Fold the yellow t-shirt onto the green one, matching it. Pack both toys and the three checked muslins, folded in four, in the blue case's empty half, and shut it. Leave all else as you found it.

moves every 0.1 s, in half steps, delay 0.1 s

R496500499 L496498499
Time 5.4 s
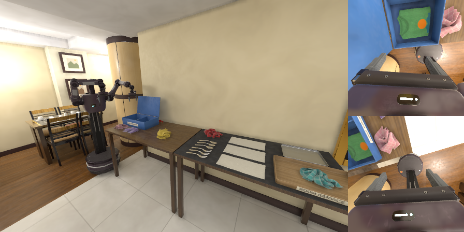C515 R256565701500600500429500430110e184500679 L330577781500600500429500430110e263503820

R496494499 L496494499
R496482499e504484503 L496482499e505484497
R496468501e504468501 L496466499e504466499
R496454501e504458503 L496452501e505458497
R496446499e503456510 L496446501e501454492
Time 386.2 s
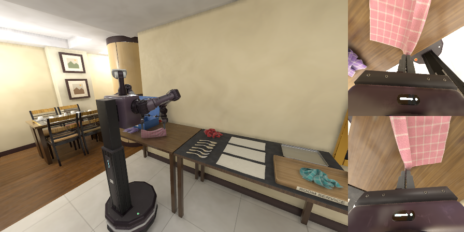C515 R466635610499600505489495599002e497532548 L404632603499600505528505404002e360521641

R498498502 L498500500
R498500514498500500500 L496502516498500500500
R496502528496500499500 L493504533496500499500
R495502534496500499500 L492506541
R497502536496500497500 L491506539496500499500
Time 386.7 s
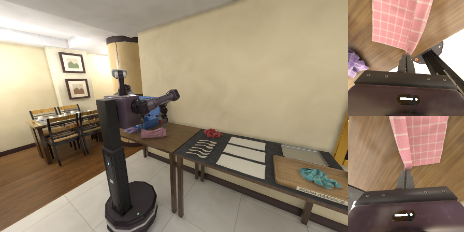C515 R466636616499600503488497599002e494533553 L403633609499600503528503404002e354522643

R499502534496502497500 L493506537494500499500
R498504532496502499500 L493508537
R496508530496500499500 L493512537496498499500
R496514530496500499500 L495518536496500499500
R496518530496500499500 L495520536496500497500e472534512
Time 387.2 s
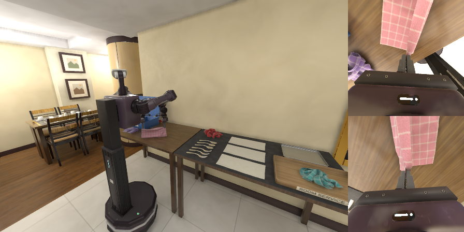C515 R465638625500600499489501599002e487536563 L402637620500600498528499404002e346525645

R496518530496500499500e465514538 L495522534496500499500e476536513
R496516532496500499500 L495522534496500499500e478534511
R496518530 L495520534496500499500e478536511
R495522522498500498500 L494524529
R498524516498500498500 L497526522498498500500
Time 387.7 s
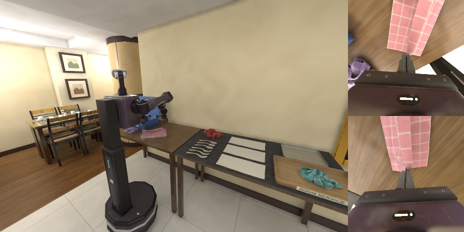C515 R464645634501600494489506599002e478540572 L400644631500600494528494404002e339534648

R498526514496500499500 L498528518498498500500e497532506
R498524516 L498528518498500500500e491538507
R498524516498500500500 L497528520496500499500e493532505
R498526514498500500500 L497528520e499522504
R499530510e473546519 L498530514e506518501
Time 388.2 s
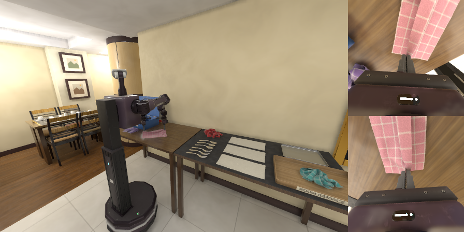C515 R464652639501600492489508599002e470547578 L400652636501600492528492405002e337542650

R499534508 L499534510e510518503
R499536506 L501536508
R499530506 L501532508
R498518502 L497518504e500518502
R500504498
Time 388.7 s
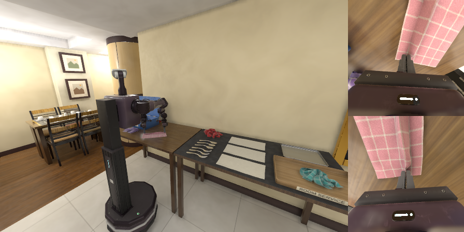C515 R463660642501600492489508599002e466555580 L399660639501600492528492404002e339547650

hold
hold
hold
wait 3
R501506496 L500504498
R500510498502500500510 L502508500502500500510
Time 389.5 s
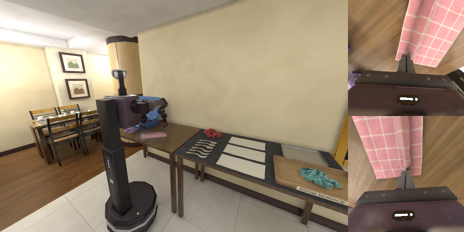C515 R464660642501600492489508599002e465556580 L399661639501600492529492404002e339547650

R498508500504500501508 L499506504504500501509
R498506502504500501518 L499504506506500501519e496514501
R499502504504500501500 L499504508506500501500e496516501
R499500506506500501528 L497504508506500501522e496514501
R499498506506500501500 L499498508
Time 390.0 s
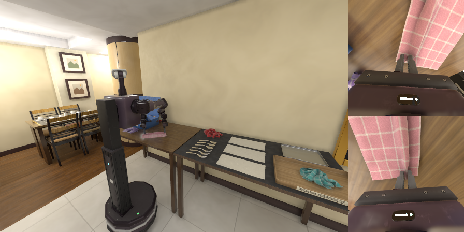C515 R463662644500600495489505599013e467557580 L399662641500600496528496404011e338550650

R499498506506500501500 L499498506506500501500
R498498514506500501500 L498498512508500501500
R497500520508500501500 L498500516508500501500
R495500525510500501500 L498500518510500501500
R497494524510502501500 L498496516510500501500
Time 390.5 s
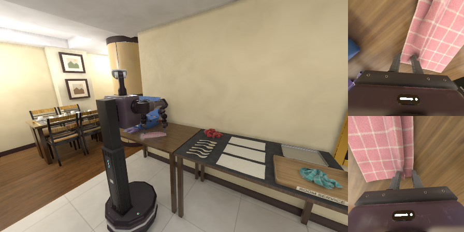C515 R463662649500600502488498599030e466558580 L399662645500600502528502404030e338550650

R499476506508500501500 L499478508508500501500
R503458490506500501500 L500458498
R502448482506500501500 L501448492504500501500
R501448478504502501500 L503448490504502501503
R504450468500514502500 L517452494502512498500e510474497
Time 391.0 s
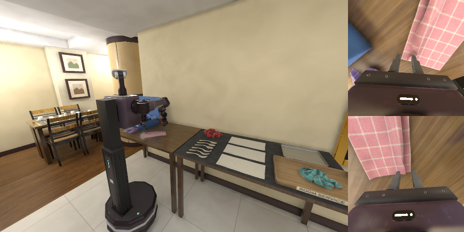C515 R463653649499600509489491599030e475550575 L399653646499600508528508404030e336545650

R508454459497526506504 L533454496498522498504e516474498
R510456453497530508500 L541454495497526495500e514478498
R509456451495530507506 L541454494495528495500e517476496
R507454450495530505500 L539454493495528495500
R506454452497532506507 L539454495497526495504
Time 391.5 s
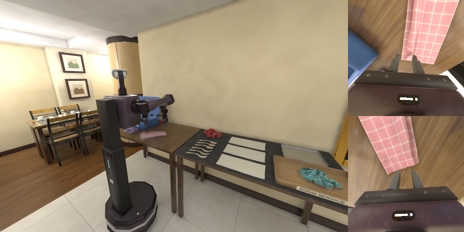C515 R465640638496600507514494599036e487543565 L408640645504600505506504400034e339537649

R506454452495532507500 L539454495497526495500
R508454453495530507500 L539454495495528495500
R508456453495530507500 L539456495495528495500
R508460455495528505500e523484463 L535458495497524495500
R504474472497518504500e511484479 L521474495498514498500
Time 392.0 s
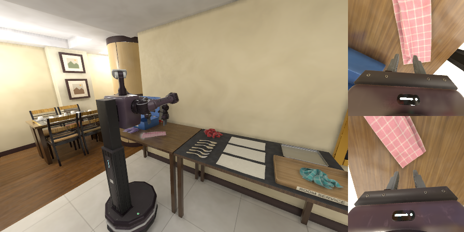C515 R467628625491599505543499590039e496539552 L419628644509600498480500402038e343532648

R499490490 L505492497500504498503
hold
L498500502500500500500
hold
hold
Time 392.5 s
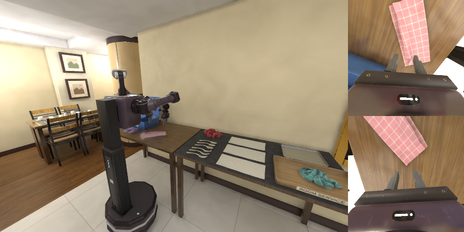C515 R467626623491599505548500588039e496538551 L421626644510599498476500403041e344532648

hold
hold
R484518514502486498503 L490498499
R469538532503472494500 L482498500
R464544540503468492500 L478500501
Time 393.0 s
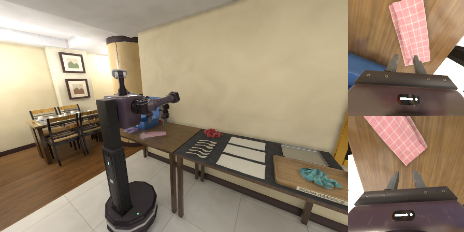C515 R465629625491599505541499591039e493539556 L420626644510599498476500403041e342532648

R464542540503470492504 L477500503
R467544536503470494500 L478498501
R467542536505468495500 L480498497
R467542536505468495500 L482498498
R467542538503470494500 L480498499
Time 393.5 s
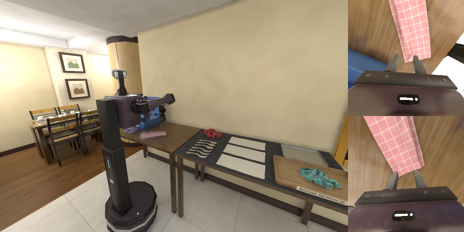C515 R456641637496600506512495599043e482545569 L414626645510599498476500403041e336532648

R467542538503470492500 L480500501
R469540534505472493500 L482500502
R481534520503482496500 L488498498e496494497
R496528501
R503526496502500500500
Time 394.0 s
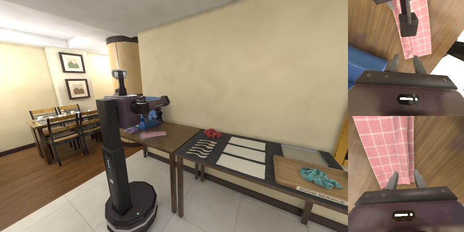C515 R448653646499600506489494599043e471551577 L409626646510599498476500403041e333531647

R503524496
R501514496
hold
hold
hold
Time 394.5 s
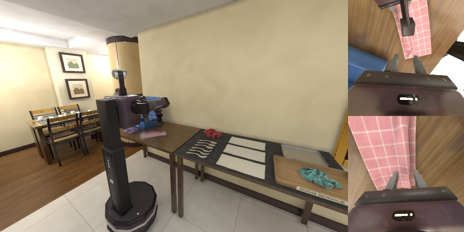C515 R449657646499600507489493599043e471553578 L409626646510599498476500403041e333531647

hold
hold
L503498496
R501498496
hold
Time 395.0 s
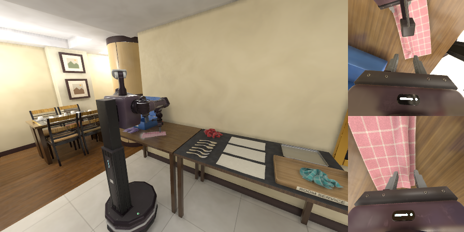C515 R449657645499600507489493599043e471553577 L410626646510599498476500403041e333531647

hold
hold
R501508496
R499518494e489506505
R497522494e490512503
R499518494e494518503
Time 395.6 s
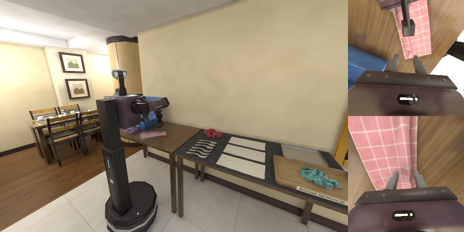C515 R448661645499600507489493599043e470554578 L410626646510599498476500403041e333531647

R501512494e494510503
R501502496e494502503
Re496504501
hold
hold
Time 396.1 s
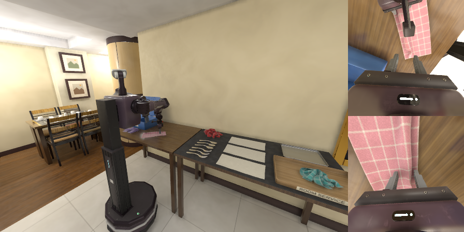C515 R448662645499600507489493599043e470555578 L410626646510599498476500403041e333531647

R500498498500500500494
hold
hold
hold
R501498496500500500494
hold
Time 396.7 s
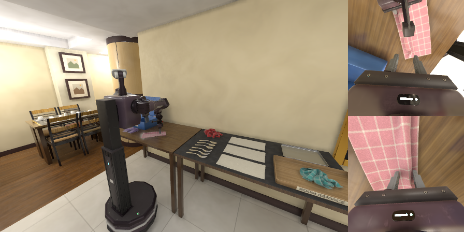C515 R448662645499600507489493599031e470555578 L410626646510599498476500403041e333531647

R501498496500500500490
R500498498502500500490
R500500498502500500504
hold
R501498496
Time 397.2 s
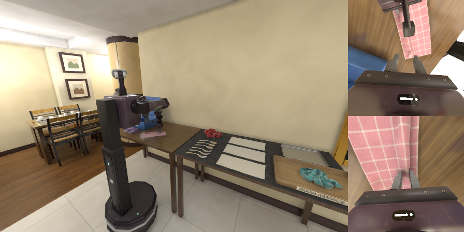C515 R448662645499600507489493599021e470555578 L410626646510599498476500403041e333531647

hold
R501498496500500500490
R501498496500500500490
R501498496500500500490
hold
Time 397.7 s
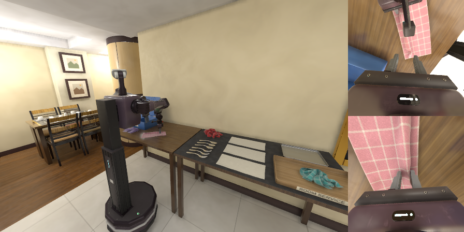C515 R448662645499600507489493599015e470555578 L410626646510599498476500403041e333531647

R501498496500500500504
hold
R500498498500500500490
R500500498500500500490
R501500496500500500490
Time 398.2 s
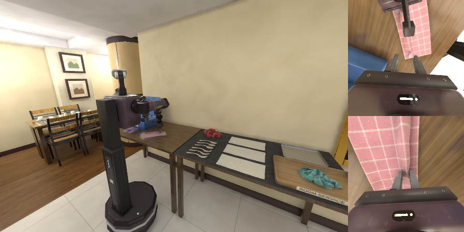C515 R448662645499600507489493599019e470555578 L410626646510599498476500403041e333531647

hold
hold
R500498498500500500504
hold
hold
